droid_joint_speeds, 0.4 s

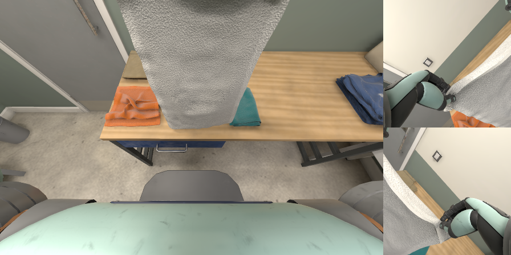R joints 127 71 -65 117 136 -119 116, 390 -126 1316, 10 0 -100, 100 0 10, 0, tips 14 38 102, 19 50 105, 4 49 104. L joints 117 60 -50 115 141 -137 131, 391 97 1316, 10 0 -99, -99 1 -10, 0, tips 15 -36 103, 19 -50 105, 6 -46 104. Torso joints 272. Base. Head 0 57. Camera 110 0 1380, 46 0 -89, 0 -100 0

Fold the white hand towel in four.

[0.00, 0.00, 0.00, 0.00, 0.00, 0.00, 0.00, 1.00, 0.000, 0.000, 0.000, 0.000, 0.000, 0.000, 0.000, 0.000, 0.000, 0.00, 0.00, 0.00, 0.00, 0.00, 0.00, 0.00, 1.00, 0.000, 0.000, 0.000, 0.000, 0.000, 0.000, 0.000, 0.000, 0.000, 0.000, 0.000, 0.000, 0.000, 0.00, 0.00]
